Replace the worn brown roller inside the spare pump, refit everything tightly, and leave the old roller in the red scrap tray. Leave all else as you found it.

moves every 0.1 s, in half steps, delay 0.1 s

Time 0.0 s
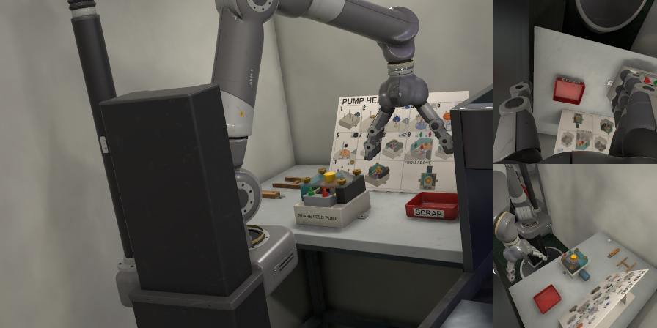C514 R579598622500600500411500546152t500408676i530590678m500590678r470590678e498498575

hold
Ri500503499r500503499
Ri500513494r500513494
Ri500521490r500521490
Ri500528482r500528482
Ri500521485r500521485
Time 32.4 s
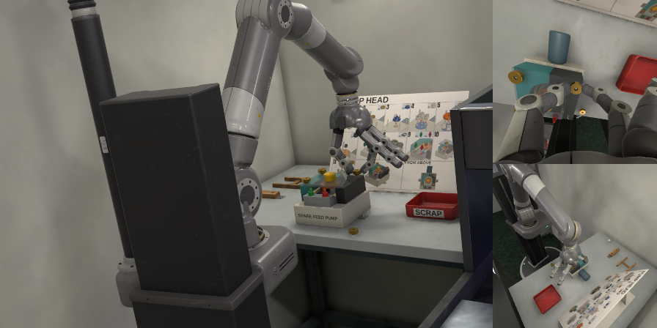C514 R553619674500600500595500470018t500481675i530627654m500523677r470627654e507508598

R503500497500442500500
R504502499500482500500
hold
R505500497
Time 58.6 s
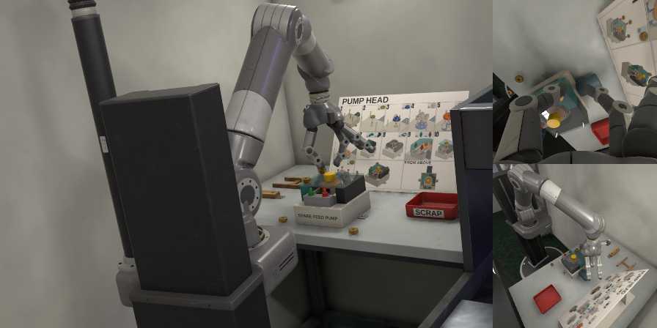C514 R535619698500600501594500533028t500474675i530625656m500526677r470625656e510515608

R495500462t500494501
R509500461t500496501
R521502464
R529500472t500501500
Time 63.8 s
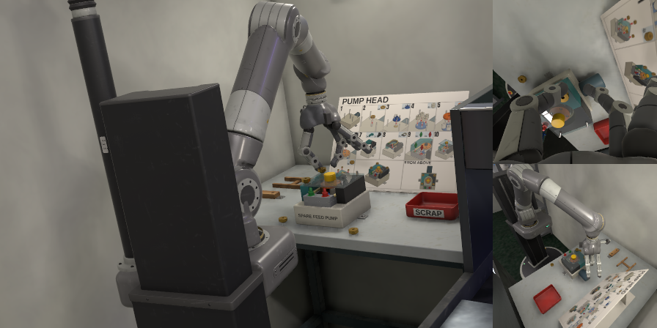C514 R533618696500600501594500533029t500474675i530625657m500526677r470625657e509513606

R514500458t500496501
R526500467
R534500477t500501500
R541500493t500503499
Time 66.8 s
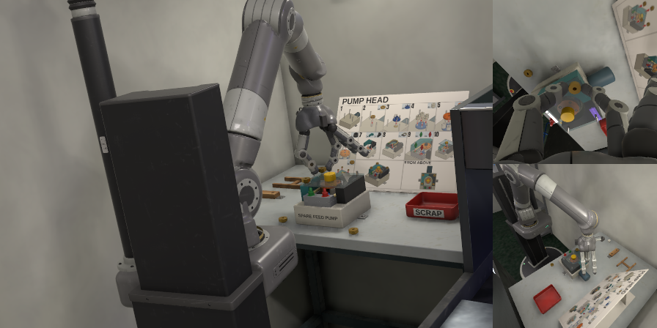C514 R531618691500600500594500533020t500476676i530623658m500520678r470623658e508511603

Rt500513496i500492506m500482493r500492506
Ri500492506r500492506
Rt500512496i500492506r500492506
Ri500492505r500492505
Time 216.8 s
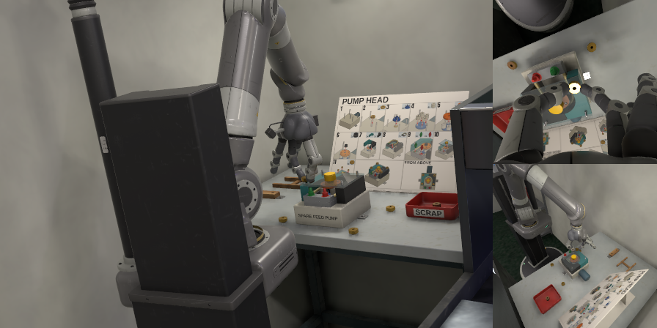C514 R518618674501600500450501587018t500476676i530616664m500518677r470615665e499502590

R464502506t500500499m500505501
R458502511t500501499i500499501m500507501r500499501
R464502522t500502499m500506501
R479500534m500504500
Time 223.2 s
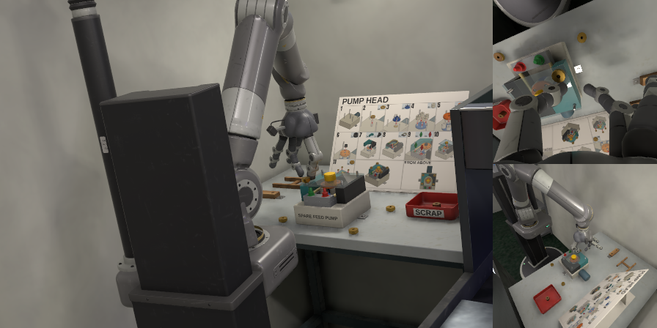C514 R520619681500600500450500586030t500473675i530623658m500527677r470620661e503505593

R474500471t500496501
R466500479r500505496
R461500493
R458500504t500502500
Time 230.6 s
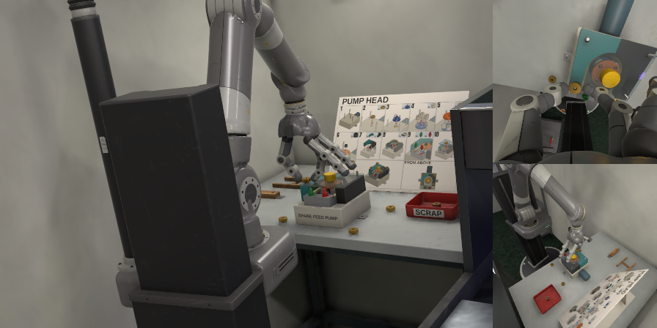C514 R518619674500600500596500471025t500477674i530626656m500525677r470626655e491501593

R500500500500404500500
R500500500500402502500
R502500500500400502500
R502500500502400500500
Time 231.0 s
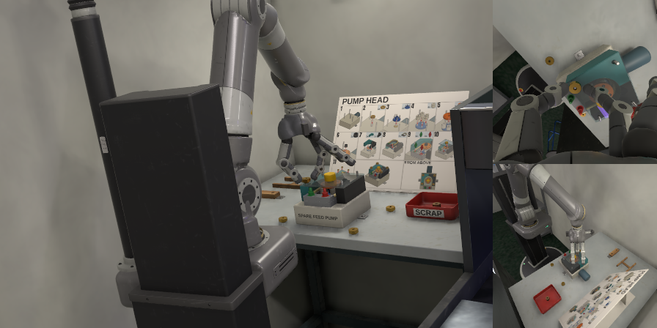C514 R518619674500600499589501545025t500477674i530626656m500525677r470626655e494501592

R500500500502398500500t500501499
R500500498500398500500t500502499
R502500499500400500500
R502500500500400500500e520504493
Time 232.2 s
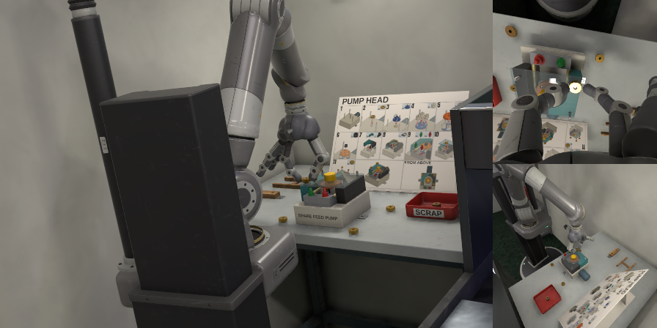C514 R518619674500600501413500550024t500478674i530626656m500525677r470626655e503503588

hold
hold
Rt500495502m500495500
Rt500505502m500492498
Rt500508499m500492497
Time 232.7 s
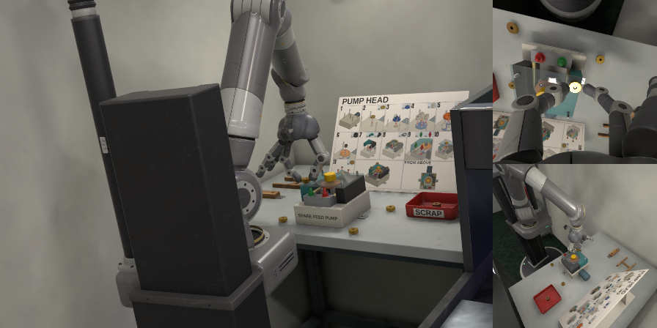C514 R518619674500600500413500549023t500477674i530626656m500524677r470626655e503503588

Rm500492497
Rm500492497
R498500500
hold
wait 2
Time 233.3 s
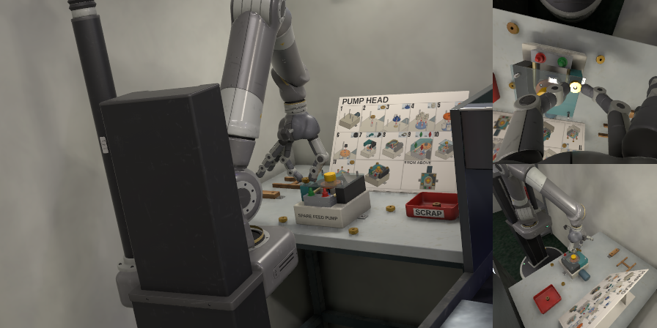C514 R518619674500600500413500549018t500479675i530626656m500521676r470626655e503503588

R498500500500544500500
R498500500500590500500
R498500500500602500500
R498500500500602500500e489496504
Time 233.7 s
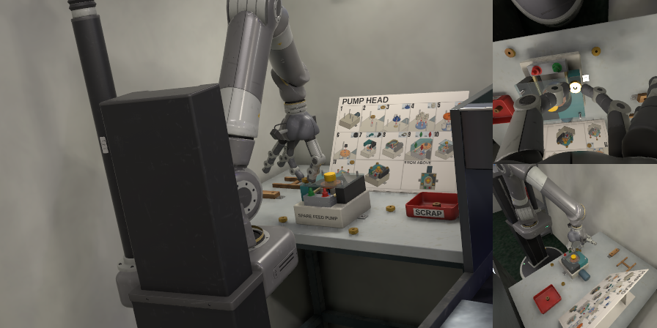C514 R518619674500600500450501587018t500479675i530626656m500521676r470626655e500502589

R498500501502602500500
R498500501502600500500
R498500501500598500500
R498500501500598500500
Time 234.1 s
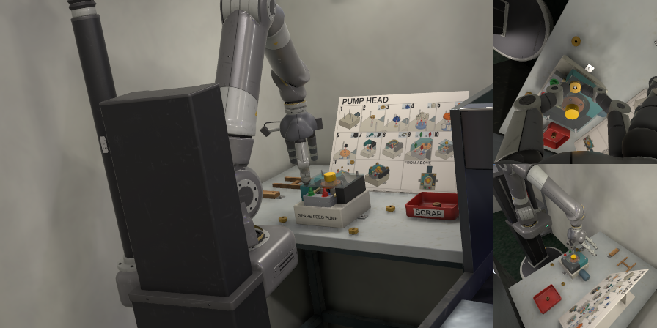C514 R518619673500600500525500597018t500479675i530626656m500521676r470626655e497501590

R498500501500598500500
R498500501500598500500
R500502502500600500500
R502502499500600500500
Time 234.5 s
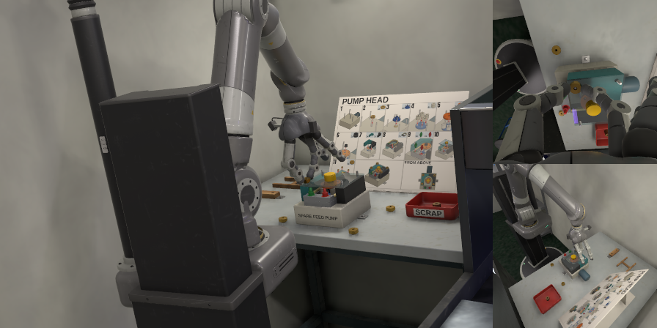C514 R518619674500600500585500552017t500480675i530626656m500521676r470626655e494501592

R502502500500598500500
R500504500500598500500
R500504498500576500500
R500504498500536500500
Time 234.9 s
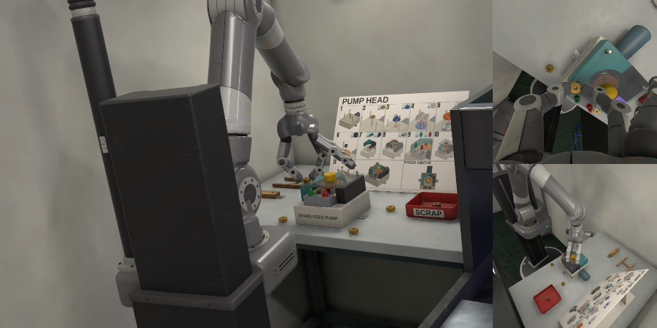C514 R518618674499600500599501486016t500481674i530626656m500520676r470626655e491501592

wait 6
Rt500502499m500496499
Rt500499500m500499500
Rt500498500m500502500
R502500500t500497500m500503500
R502480499500496500500t500497500m500504500
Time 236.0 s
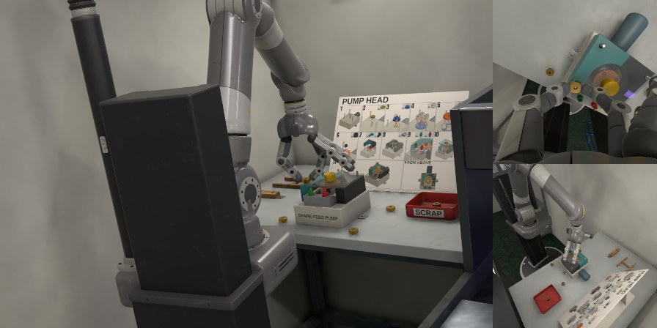C514 R518618674500600500598501482020t500479675i530626656m500522676r470626655e491501592

R509462498500490500500
R539462491500470500500t500495501m500502501r500499501
R574474483500450500500t500494501i500499501e526502488
R595488480500440500500m500502502e539508493
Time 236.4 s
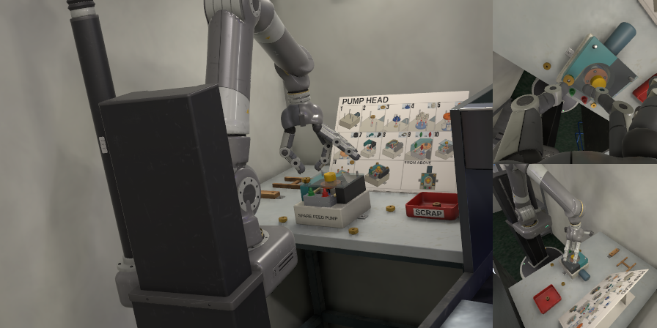C514 R526611672500600500600500505027t500475675i530626656m500525677r470626656e492500589

R605498476500436500500r500499501
R606506476500436500500
R606514476500436500500
R602526477500434498500t500499500
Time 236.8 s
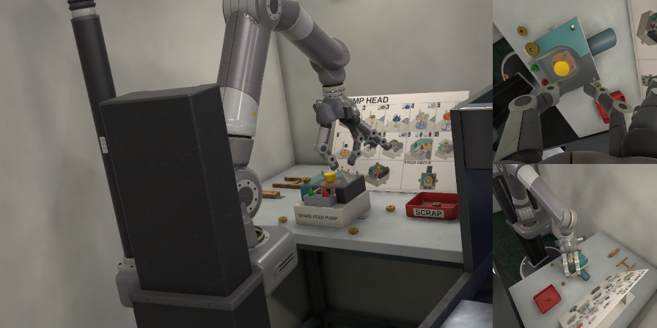C514 R550612667499600500585501552031t500472675i530625656m500527678r470625657e503503590

R595540480500436498500
R578554484500440498500
R561564486500446498500
R539566491500452498500
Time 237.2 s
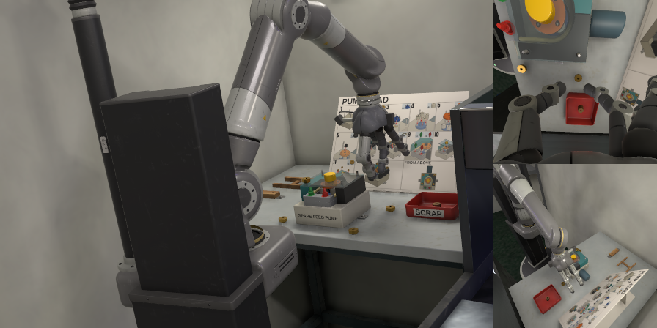C514 R568623663499600500553500585032t500471676i530625656m500527678r470625657e516510592

R522564495500458498500
R509554498500466498500
R502542499500474500500
R502522500500486500500
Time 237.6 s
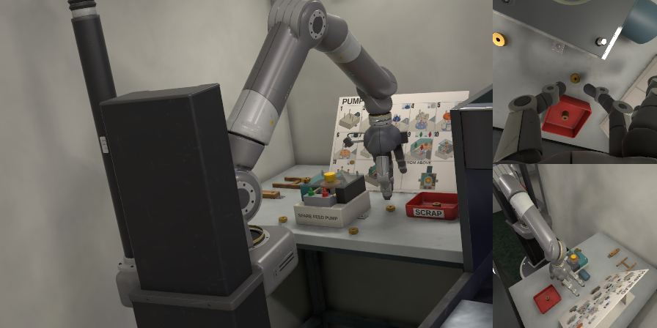C514 R571636662500600500527500596032t500471676i530625656m500527678r470625657e523515594

R500508500
hold
R500498500
hold
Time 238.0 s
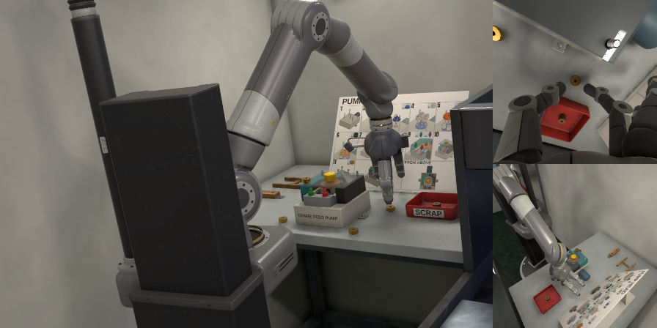C514 R571637662500600500526500597032t500471676i530625656m500527678r470625657e524515594

hold
hold
R502520500
R501538502e519516505
R501540502
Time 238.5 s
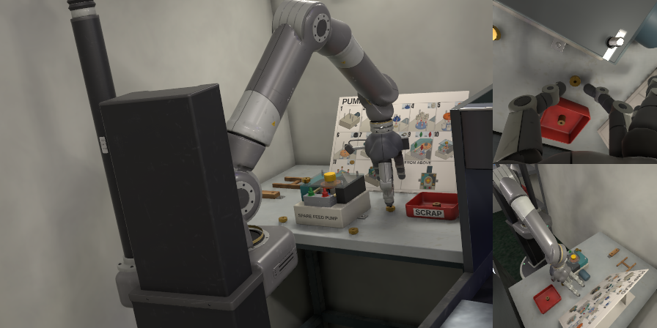C514 R572641663500600500526500597032t500471676i530625656m500527678r470625657e526517595

R500530500
R498514500
hold
Rm500501500
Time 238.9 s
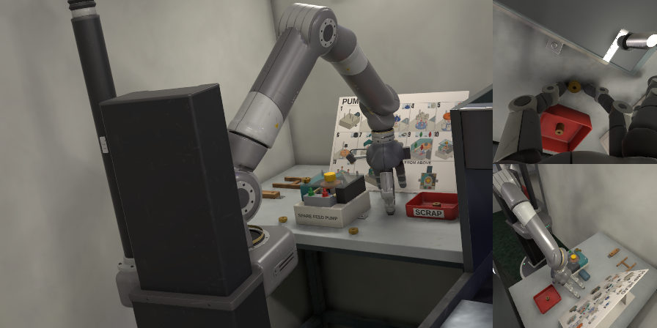C514 R572645663500600500526500597032t500471676i530625657m500527678r470625657e527519596

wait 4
Rt500504500m500496500
hold
R500502500m500496500
Rt500504500m500496500
Rt500504500m500496500
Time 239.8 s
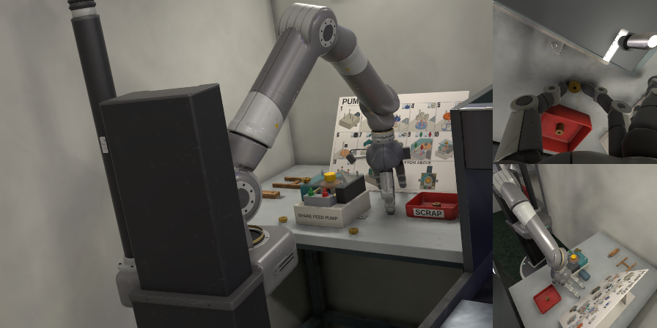C514 R572645663500600500526500597025t500475675i530625657m500523678r470625657e527519596

Rm500496500
Rt500499500m500499500
Rt500503499i500498502m500494498r500498502
Rt500506498i500494505m500489496r500493506
Rt500509497i500493506m500486495
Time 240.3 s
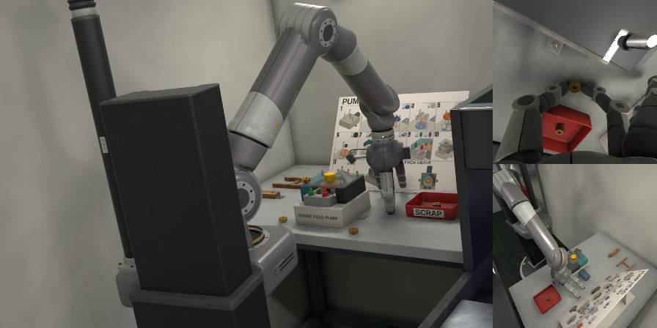C514 R572645663500600500526500597021t500476676i530624657m500521678r470624657e527519596

R500488500i500492506r500492506
R500464502t500510497i500492506r500492506
R495436505t500507498i500492506m500492497r500492506
R486412509t500504499i500492505m500496499r500492505
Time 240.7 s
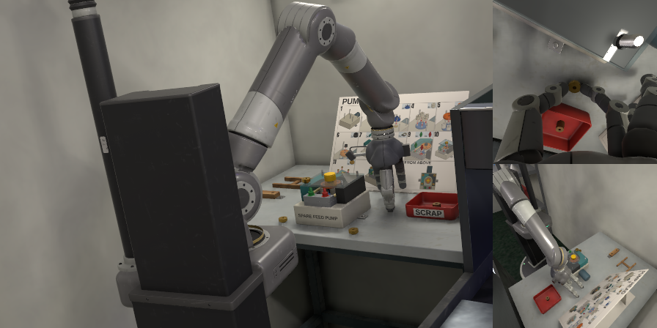C514 R571640663500600500526500597019t500477675i530615664m500519677r470615665e524516594

R476408515500482500500i500492505r500492505
R468416523500450500500t500505499i500492505m500494498r500493504
R462430528500422500500t500506498i500492504m500491497r500492505
R457442533500406500500t500507498i500492504m500490497r500492505
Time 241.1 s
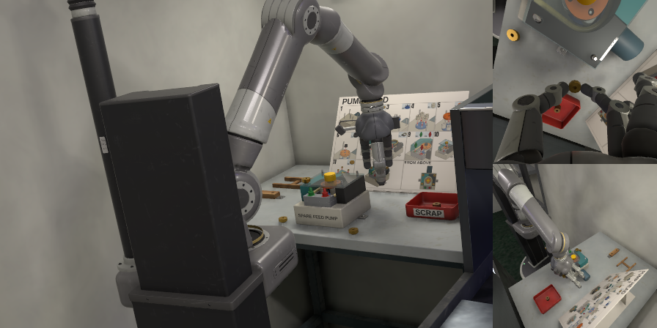C514 R565620667500600501500499600020t500477676i530606671m500520678r470606671e517510590

R450454535500400500500i500492504m500488496r500493504
R446464538498396500500t500508497m500487495
R443472542498396500500t500509497i500495503m500487495
R440478543500398500500m500486495r500498500e507506506
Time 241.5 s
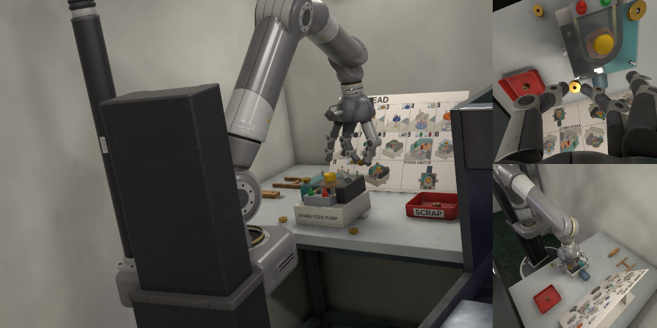C514 R554611675501600500429500570019t500477675i530597675m500520677r470598675e515509590

R438484543500398500500
R438490543500396500500r500498501
R436498544500398502500
R441506541500404502500
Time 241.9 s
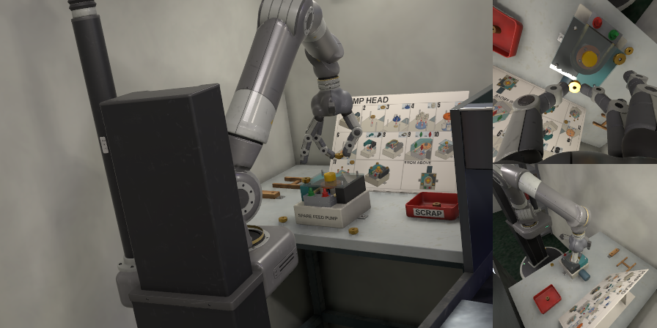C514 R540607685501600500400501497019t500477676i530595676m500519677r470596675e517511593

R455516532500416500500
R473530520500434500500
R490530508502460500500
R500516502502484500500
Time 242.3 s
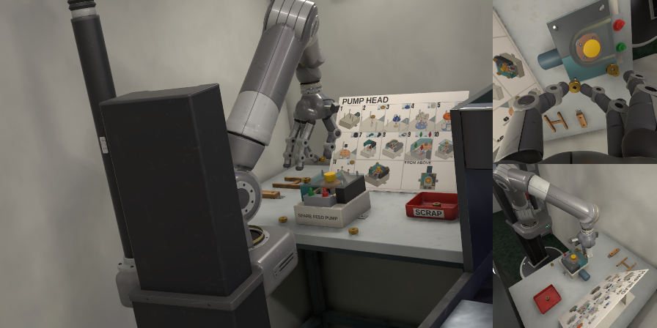C514 R531612691500600500418500442019t500477676i530595676m500519677r470596676e520515597

hold
Rt500508497m500489496r500499500
R500500500t500505498m500494498
Ri500507497r500507497
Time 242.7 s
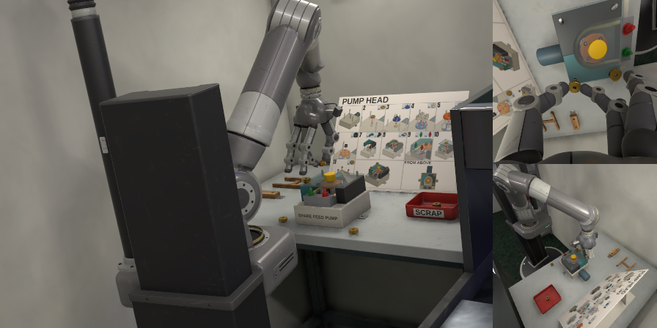C514 R531613691500600500421500439019t500477675i530595676m500519677r470595676e520515597

Rr500507497
Ri500507497r500507497
Ri500507496r500507496
Ri500506496
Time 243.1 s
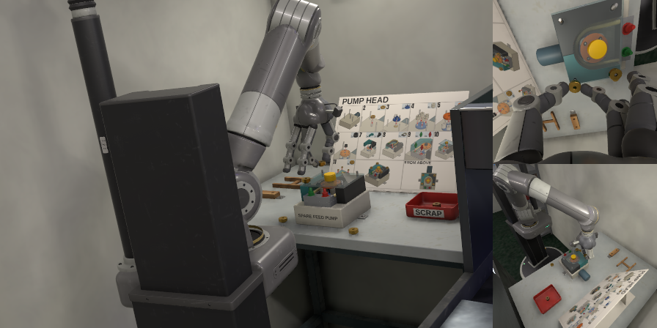C514 R531613691500600500420500439020t500477675i530602673m500520678r470602674e520515597

Ri500506496r500506496
Ri500506496r500506496
Ri500506496r500506496
hold
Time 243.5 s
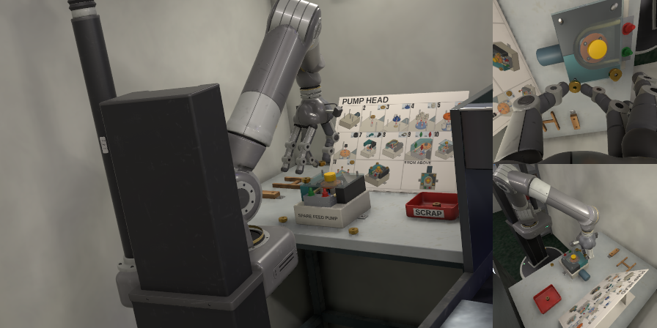C514 R531613691500600500420500439020t500477675i530609669m500520678r470609669e520515597

hold
R500510500
R498520500
R498522500
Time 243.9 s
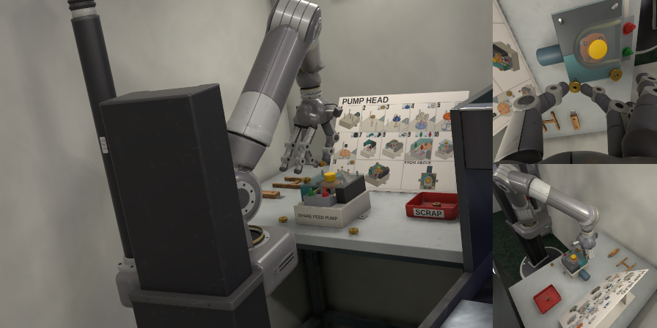C514 R531615691500600500420500439020t500477675i530612667m500520678r470612667e521515597

R500518500500506500500
R500510500500542500500
R500502500500582500500e488496505
R498500500500600500500
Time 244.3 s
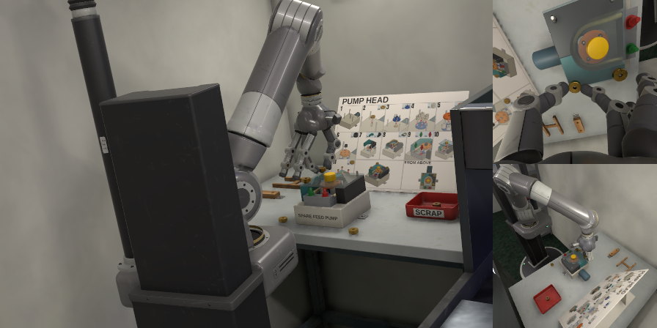C514 R531618691500600500409500459019t500477675i530612667m500520677r470612667e520515599

R500500498500604500500
R499500498500602500500
R498500500500602502500
R498500500500602502500
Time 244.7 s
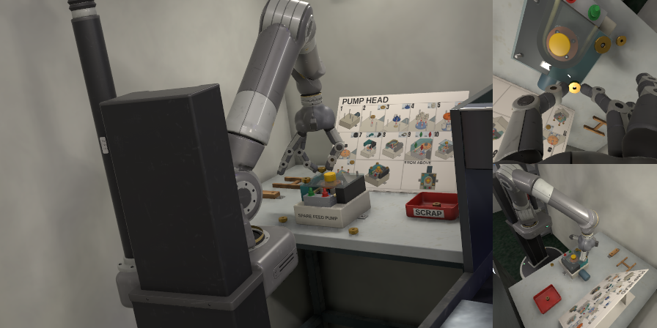C514 R531618691500600500407500537019t500477675i530612667m500519677r470612667e515513600

R498500500500602500500
R498500500500588500500
R498500500500548500500
R498500500500514500500
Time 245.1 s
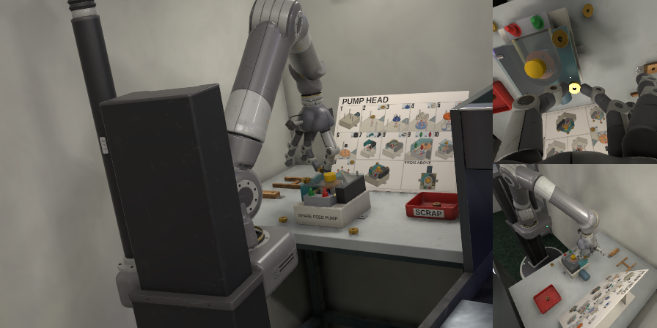C514 R531618691500600500452500588019t500477675i530612667m500519677r470612667e511512602

hold
hold
R496502509t500503499i500504497m500496499r500504497
R490502514t500501500i500501499m500499500r500501499
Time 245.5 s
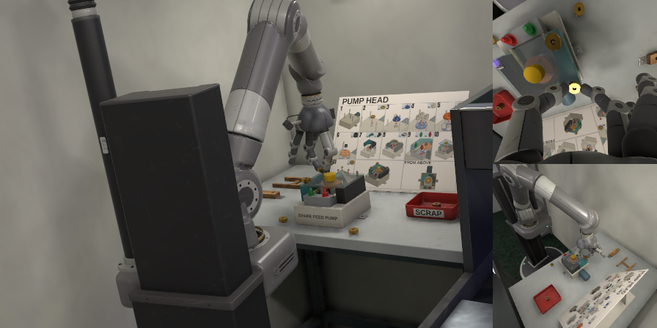C514 R531618691500600500454500589019t500476675i530612666m500519677r470613667e511512602

R477502511t500500499i500499500m500502500r500499500
R466502506t500500499m500505500
R458502513t500501499i500499501m500506501r500499501
R463500524t500502499m500505500
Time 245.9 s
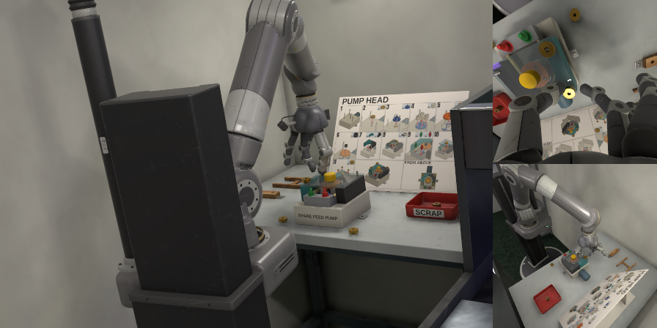C514 R525618693500600500454500589028t500470676i530612666m500521677r470612667e509512603

R481500535
R499500539t500503499
R518500537e519524525
R530500530t500502499
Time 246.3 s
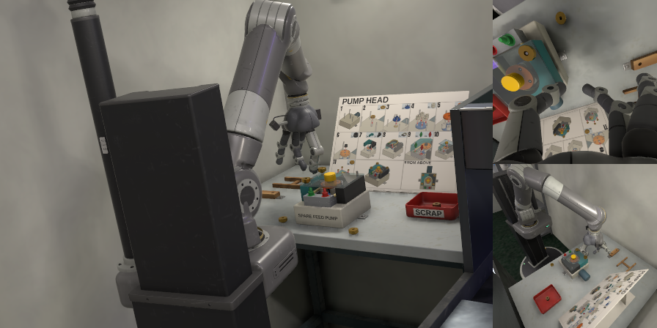C514 R523618700500600500454500589028t500473675i530612666m500524677r470612667e510515609

R539502516
R543502500t500499500
R537500484
R529500472t500496501
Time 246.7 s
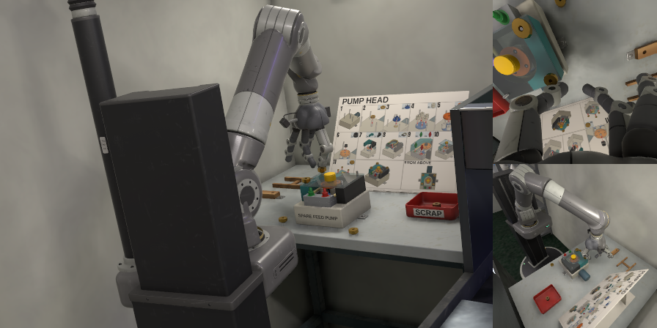C514 R531618701500600500454500589025t500476674i530612666m500525677r470612667e513518610

R513500464t500495501
R493500459t500493502
R477500466
R464500477t500495501
